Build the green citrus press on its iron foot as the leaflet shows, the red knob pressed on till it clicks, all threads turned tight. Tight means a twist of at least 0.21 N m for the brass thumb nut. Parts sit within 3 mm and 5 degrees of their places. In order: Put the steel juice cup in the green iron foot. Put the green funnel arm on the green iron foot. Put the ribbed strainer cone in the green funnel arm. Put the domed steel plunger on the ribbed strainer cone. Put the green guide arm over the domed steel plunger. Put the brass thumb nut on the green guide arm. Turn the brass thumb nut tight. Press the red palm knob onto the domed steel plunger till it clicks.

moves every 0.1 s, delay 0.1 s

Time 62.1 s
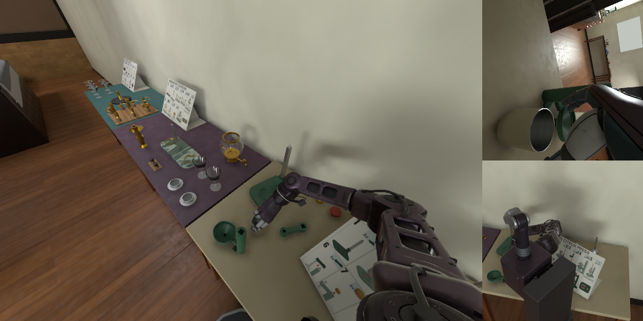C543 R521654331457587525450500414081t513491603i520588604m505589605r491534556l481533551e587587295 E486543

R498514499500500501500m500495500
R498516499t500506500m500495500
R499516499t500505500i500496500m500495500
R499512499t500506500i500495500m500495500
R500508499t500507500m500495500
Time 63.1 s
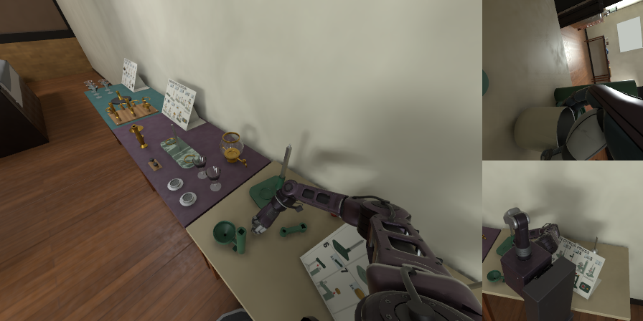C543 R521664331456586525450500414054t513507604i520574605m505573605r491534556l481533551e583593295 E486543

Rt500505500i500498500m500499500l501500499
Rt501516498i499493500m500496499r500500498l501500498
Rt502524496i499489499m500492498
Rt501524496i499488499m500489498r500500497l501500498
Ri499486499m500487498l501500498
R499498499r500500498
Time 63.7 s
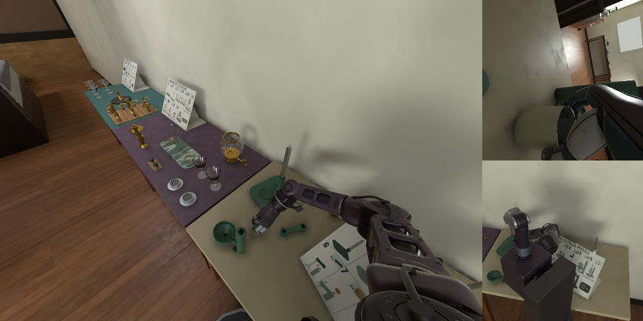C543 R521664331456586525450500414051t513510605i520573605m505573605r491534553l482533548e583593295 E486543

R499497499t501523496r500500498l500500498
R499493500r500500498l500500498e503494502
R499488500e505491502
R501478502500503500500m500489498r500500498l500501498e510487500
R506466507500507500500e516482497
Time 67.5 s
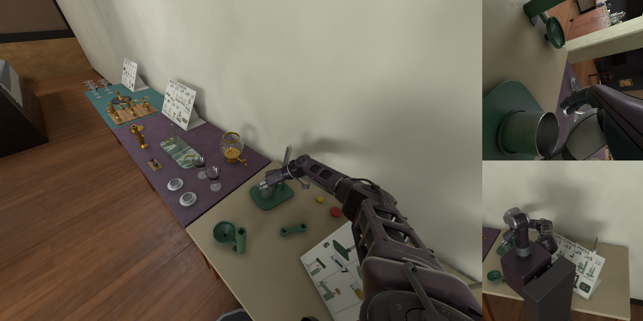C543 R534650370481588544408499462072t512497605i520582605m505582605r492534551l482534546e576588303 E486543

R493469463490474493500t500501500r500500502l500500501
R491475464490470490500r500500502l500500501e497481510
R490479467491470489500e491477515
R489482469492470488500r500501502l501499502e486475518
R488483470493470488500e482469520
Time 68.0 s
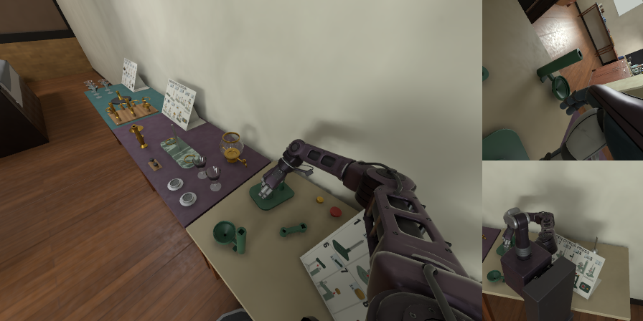C543 R530637352480596521434503425070t513498605i520581605m505581605r492533554l481533549e581577305 E486543

R487484470494470487500e479463519
R486485471495470486500e472458520
R486486472497470486500e468458518
R486486472499471486500
R484486471501470485500
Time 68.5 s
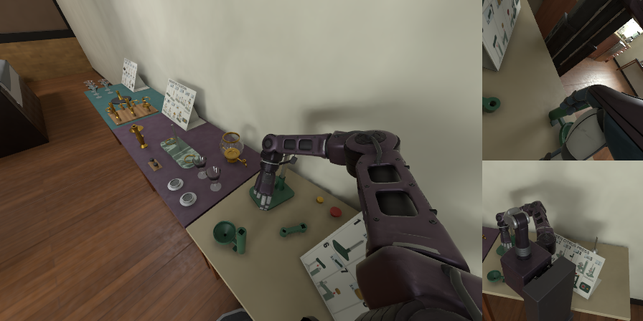C543 R524631338496600508482507402070t513498605i520581605m505581605r492534556l482532550e570559314 E486543

R483488471502470486500e461466509
R481488471503471486500e454464507
R479489470505471487500e451466503
R477490469506471488500e450472500
R476493468507471488500e448479497
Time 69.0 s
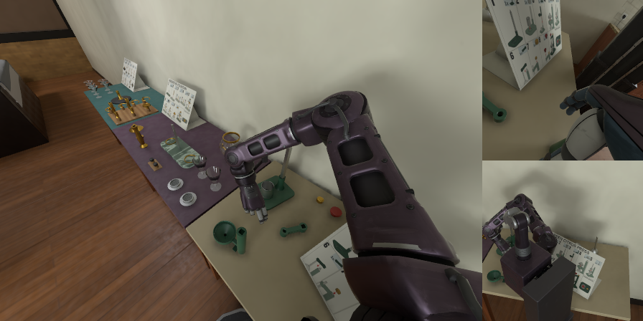C543 R516624323514598517535511407070t513498605i520581605m505581605r492534556l482532550e550541319 E486543

R472499468509471489500
R470507469509473491500
R476517477508478493500
R486523486506484496500
R494517494503491498500
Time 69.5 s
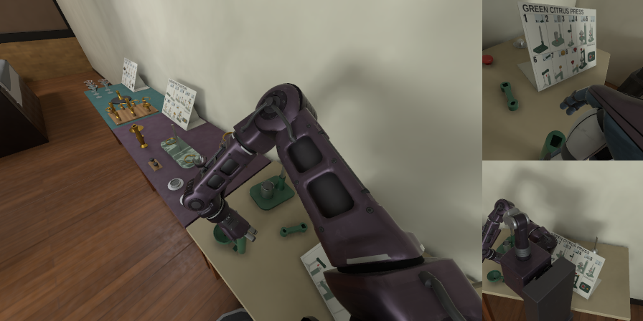C543 R504628311518591539574513434070t513498605i520581605m505581605r492534556l482532550e522537316 E486543

Re491503498
hold
hold
hold
hold
R500505500t500504500i500495500m500495500
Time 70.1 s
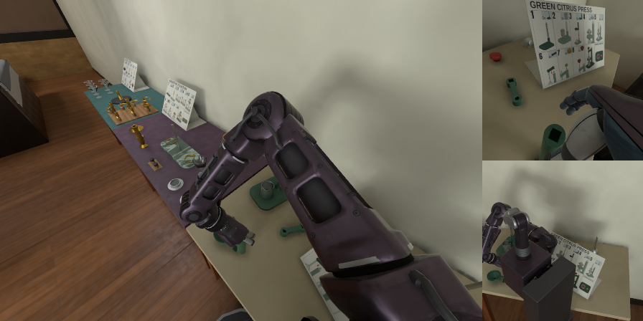C543 R503631310516590541578514439070t513498605i520581605m505581605r492534556l482532550e517540315 E486543

R500511499
R500515499i500495500m500495500
R500516499t500503500i500495500m500495500
R500515499t500503500i500495500m500495500
R500513499t500503500i500495500m500495500e501514502
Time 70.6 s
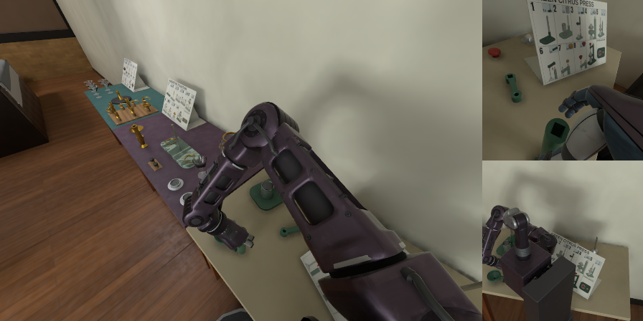C543 R503637310517590541578514439058t513503605i520574605m505573605r492534556l482532550e516545316 E486543

R500509499t500503500i500495500m500495500e505512503
R500505499t500503500i500495500m500495500e504508502
Rt500504500i500495500m500495500e502505501
R499500499501500500500i500495500m501495500
Rt500504500i500495500m501495500
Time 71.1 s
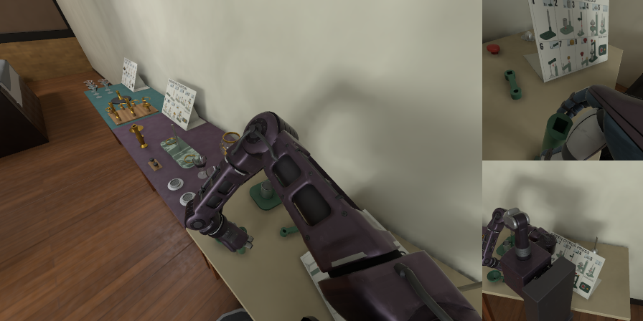C543 R503641310516590541578514439046t513508605i520566605m505566605r492534556l482532550e517550317 E486543

Rt500504500i500495500m500495500
Rt500504500i500495500m500495500
Rt500505500i500495500m500499500
Rt500505500i500495500
Rt500505500i500501500
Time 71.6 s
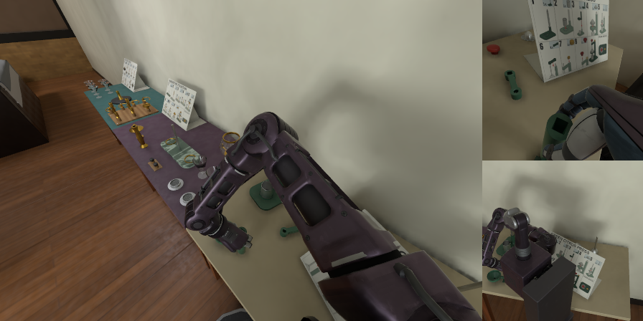C543 R503641310516590541578514439035t513514605i520559606m506561606r492534556l482532550e517550317 E486543

Rt500505500i500501500
Rt500506500
Rt500505499i500496499m500497499
Rt501514496i499490498m499491497r500500498l500501498
Rt502523492i498486496m499486495l500500498
R500500498t502526491i498485496m499486495r500500497l501500498
Rt502526491l501500498
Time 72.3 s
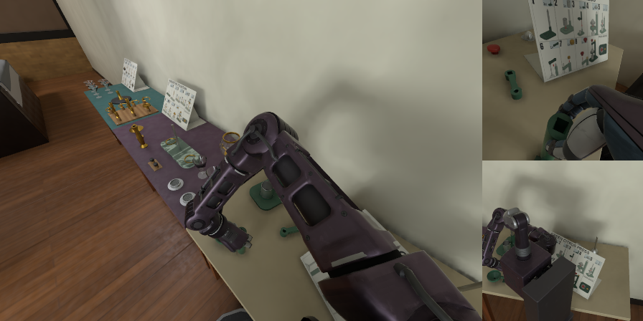C543 R503641310516590541578514439028t513519604i520558605m505560605r492534554l482533548e517550317 E486543

Rr500500498
Rr500500498l500500498
Rr500500498l500500498
hold
Rr500500498l500500498
hold
R500499498r500500498l500501499
R500497499
R500493499
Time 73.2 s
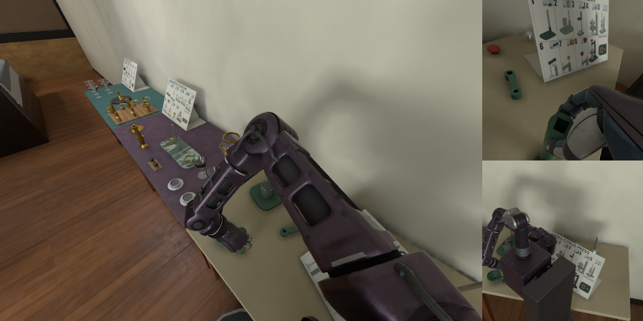C543 R503641310516590541578514439027t513519604i520558605m504560605r492534549l482533544e517550317 E486543

R500486499r499501499l500501499
R499475499500506500500
R498463500500517500500
R499455502501526500500t506526491r500501499e519471500
R499455504501532500500e516466497
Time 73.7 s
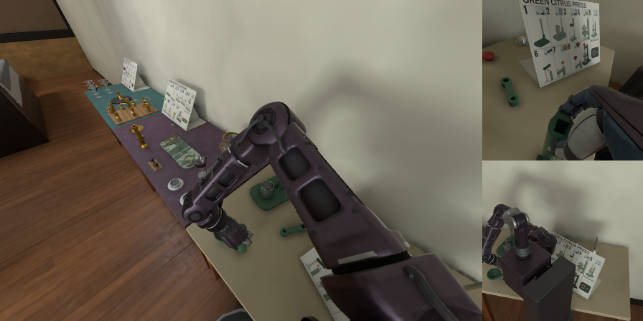C543 R504632310521590539571513431027t510519604i520557605m504560605r491535548l482535543e521544317 E486543

R499460505501534500500e516470496
R499464506501535501500e520479498
R501467507501534501500e523482498
R503469509501534500500e521482497
R503471509501534500500e520483496
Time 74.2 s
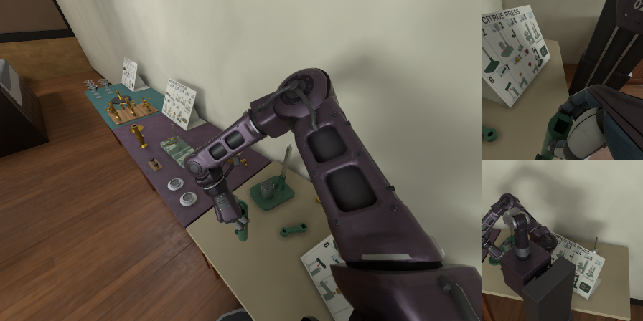C543 R504612313539590521520514403027t511519604i520557605m504560605r492535547l482535543e531531316 E486543

R503473510501534500500e521485496
R503474510501534500500e523488496
R504475511501534499500
R505476512501534499500
R506477513501534499500e536501497
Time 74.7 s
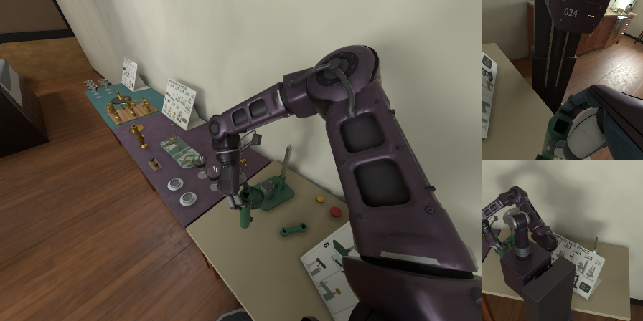C543 R506599318544590496461515409027t511519604i520557605m504560605r492535547l482535543e543524314 E486543

R507478513501534500500e541508498
R508479513501534500500e542511496
R508480513501534499500e539511494
R508481513500534499500e537510492
R508481513500534499500t506527491r500501500e534505489
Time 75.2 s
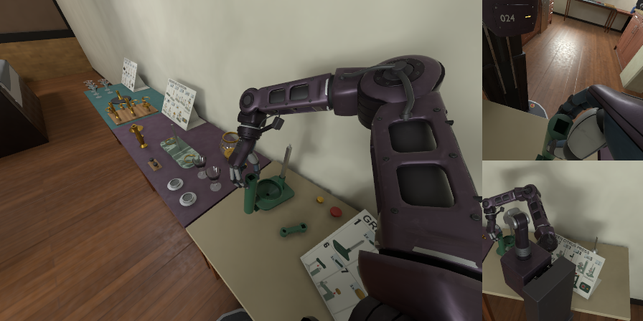C543 R510588324534589472416516448027t511519604i520557605m504560605r492535547l482535543e562527312 E486543

R509482514501534499500e532503487
R510482514501534499500e530502486
R510483514500534499500e530505485
R510484515500534499500e527503484
R511485515500535499500e526504484
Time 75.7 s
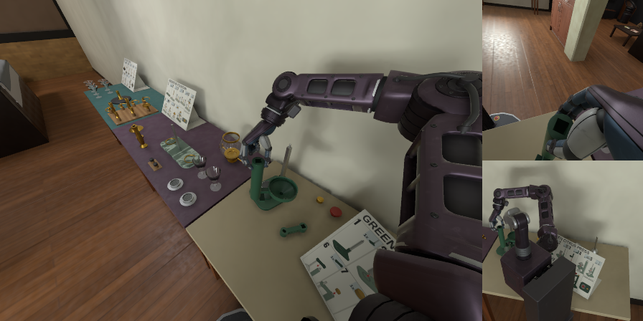C543 R515580332513589457401516505027t512519604i520557605m504560605r492536547l482535543e578530305 E486543

R511485515500534499500e524502483
R512485514500534499500e522503484
R512486515500534499500e519500483
R512486515500534499500e516496483
R513487515500535499500e514497485
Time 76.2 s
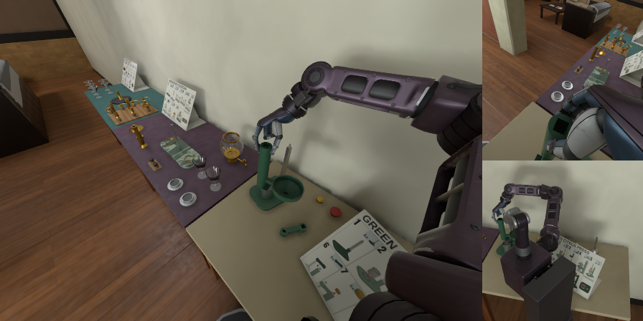C543 R520573340486589457422517561027t512519604i520557605m504560605r492536547l482535543e590531297 E486543

R513487515499535499500e512498487
R514488516499534500500e510500489
R514489516499534500500e507500492
R514489517500535499500e504497494
R514489517499535499500e502497496
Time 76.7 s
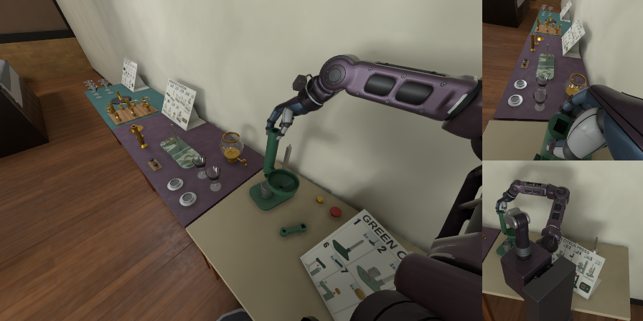C543 R527568350464589472472518594027t512519604i520557605m504560605r492536547l482535543e596530291 E486543

R514489518499534500500
R515491518499534500500
R515491519499535499500i498486496m501487496
R516491521499535499500
R517492522500534500500
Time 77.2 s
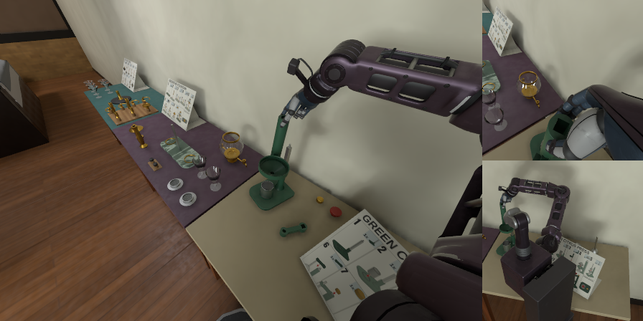C543 R535564361454589497531519593027t512519604i520557605m505560605r492536547l482535543e594527290 E486543

R519494524500534500500
R522495527499535500500e479487513
R524497531499534500500e474488516
R523502530500527500500e477495516
R520508526500514500500
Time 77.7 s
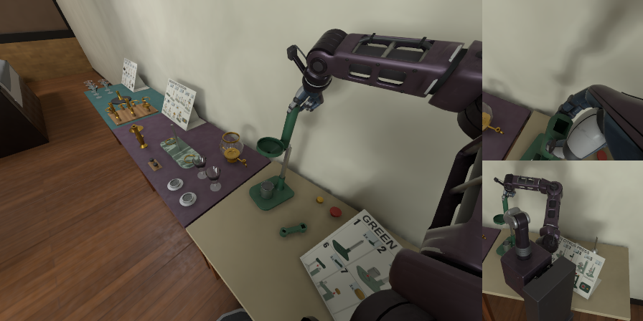C543 R546562376460589523578520559027t512519604i520557605m506560605r492536547l482535543e585521296 E486543

R515508517
R508504507
R501499499500500500500
hold
hold
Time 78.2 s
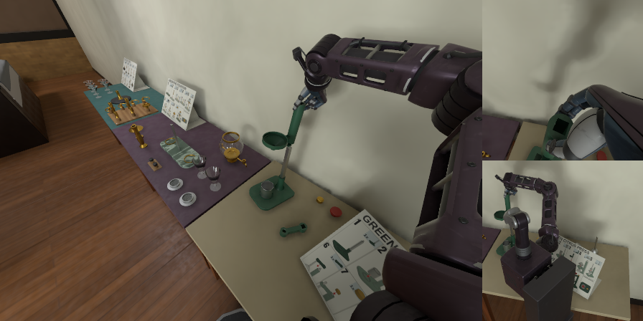C543 R553565384463589528585520549027t512519604i520557605m506560605r492536547l482535543e581523300 E486543

hold
hold
R499499498500502499500
R498501498500503497500
R498505498
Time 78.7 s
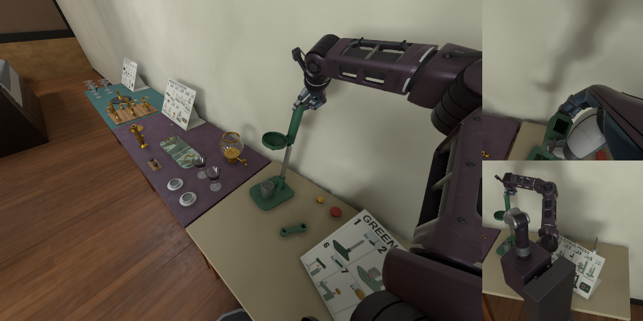C543 R552565384464589528586519548027t512519604i520557605m506560605r492536547l482535543e581523300 E486543

R498510498t506527491i497486495
R499510498
R500507498
R500502497
R499499497
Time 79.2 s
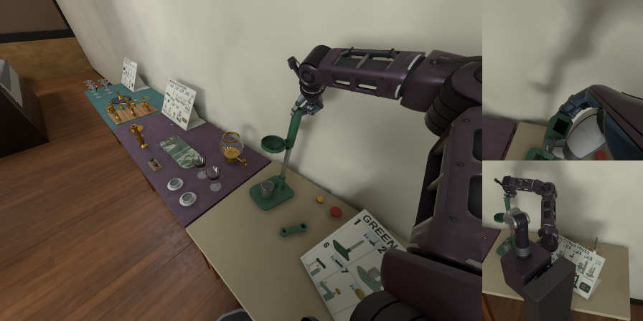C543 R552570384467590529587517547027t513519605i519557605m506560605r492536547l482535543e580524301 E486543

hold
hold
hold
hold
hold
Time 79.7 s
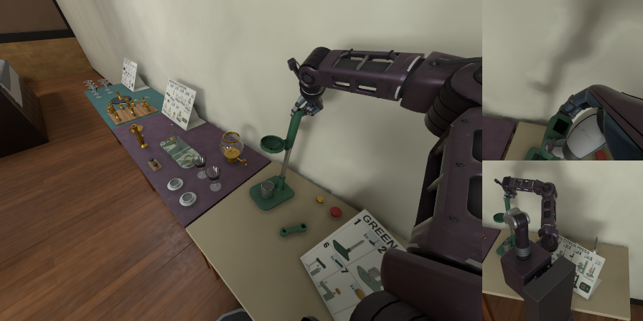C543 R552570384467590529587517546027t514519605i519557605m506559605r492536547l482535543e581524301 E486543

R498496497
hold
hold
hold
hold
R500498498499498500500
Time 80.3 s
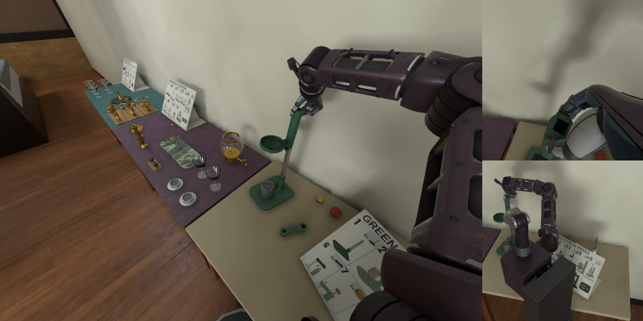C543 R552570384467590529587517547027t514519605i519557605m506559605r492536547l482535543e581524301 E486543

R500498498499496499500
R501498498499496498500
R500498497499496499500t503527490m499488496
R500499497
R499499498500499500500
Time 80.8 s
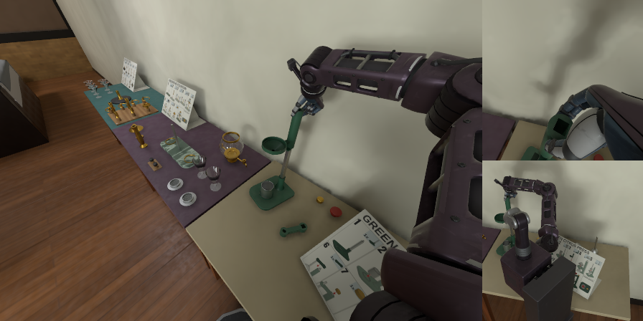C543 R552570384467591525584516551027t513519604i519557605m505559605r492536547l482535543e581525301 E486543

R499500498
R499501498
R499502498
R499501498
R499500498
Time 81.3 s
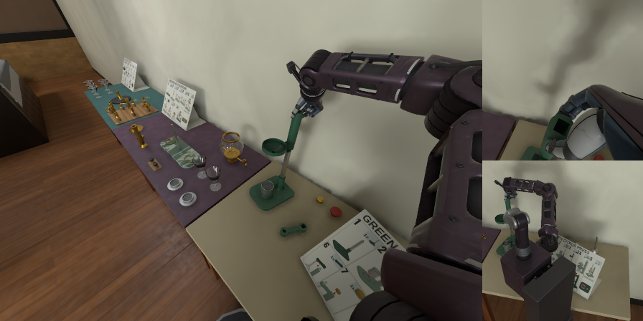C543 R552572384468591525584515552027t513519604i519557605m505560605r492536547l482535543e581525301 E486543

hold
hold
hold
R499509498e500502501
R499523498499500500500e502511504
R499536498e504520507
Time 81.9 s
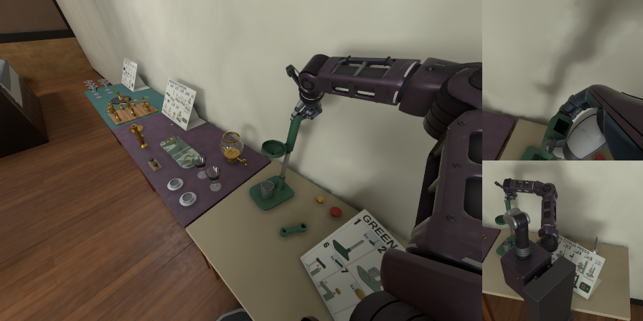C543 R552576384468591525584515552027t513519604i519557605m505560605r492536547l482535543e581526302 E486543

R500544498e506527507
R500547498e505529507
R499547498e503531508
R499546497e502530507
R499545497e499524506
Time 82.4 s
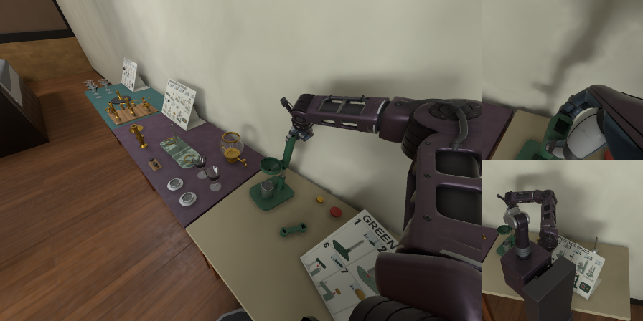C543 R552600384468592525584516551027t513519604i519557605m505560605r492536547l482535543e583539305 E486543

R500538497
R500529497t503527491i499487496
R500519497
R500510498
R500503498
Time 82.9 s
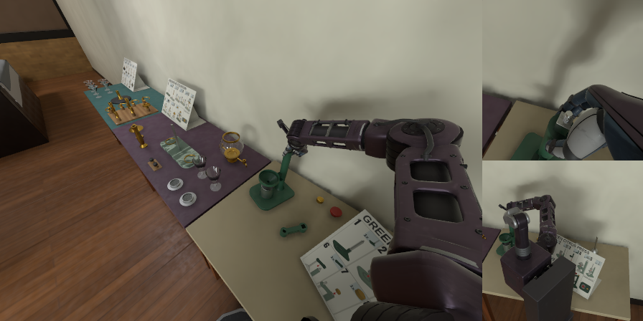C543 R552617384468591525584516552027t513519604i520557605m505560605r492536547l482535543e582548307 E486543

R499500497
hold
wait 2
R499501498500501500500t501514496i499493498m500494498
R499500498t499500500i500499500m500499500
R499499498t500498500i500502500m500502500
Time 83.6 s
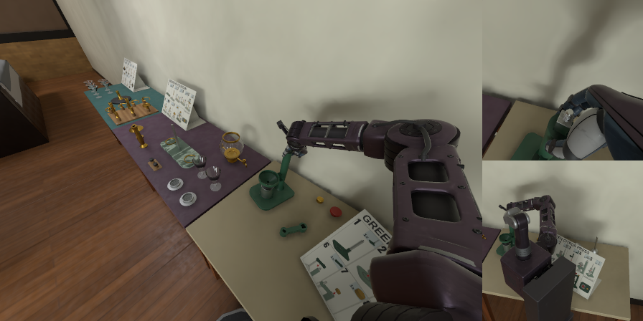C543 R552617384468591526585515551028t513518604i520558605m505560605r492536547l482535543e582549308 E486543

R499497498t500496500i500504500m500504500
R499488498t500490500i500510500m500510500r500500501l500500501
R502478496500499500500t500479499i500525499m500522499r500500503l501498502
R513475484499499499500t500480500i499520500m500520500r500498505l500499504
R526480471497499498500i499514500m500512500r500499503l500499503e530488475
